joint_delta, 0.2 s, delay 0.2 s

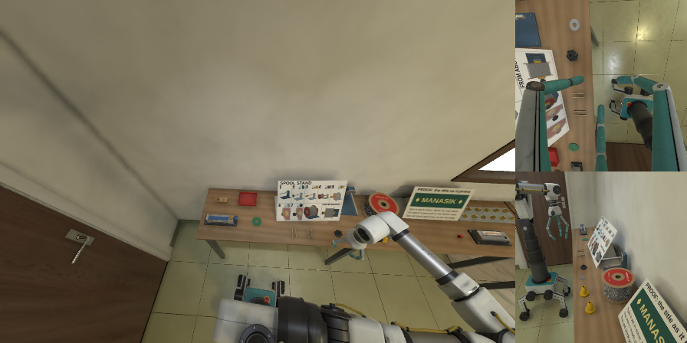R joints 9 101 -10 125 -89 81 60, 347 -391 1002, 7 -7 -99, -90 44 -9, 72, tips 0 -44 199, 36 21 199, -36 21 199. Torso joints 387. Base. Camera 65 -1 1905, 60 9 -79, 14 -99 -1

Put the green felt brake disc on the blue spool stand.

R589278485503460619511512t500496501i506503501m495503501 B500500500
